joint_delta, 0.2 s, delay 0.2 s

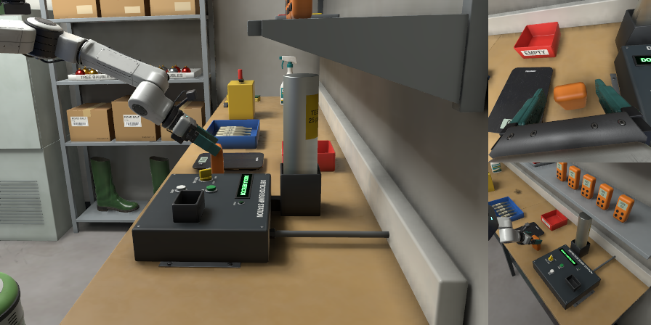R joints -123 88 113 83 -50 -20 130, 484 651 111, 44 66 -61, 83 -55 0, 94. Torso joints 500. Camera 1489 -92 434, -73 62 -29, 65 76 -3

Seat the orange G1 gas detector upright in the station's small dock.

R538465517427499533515455 T498
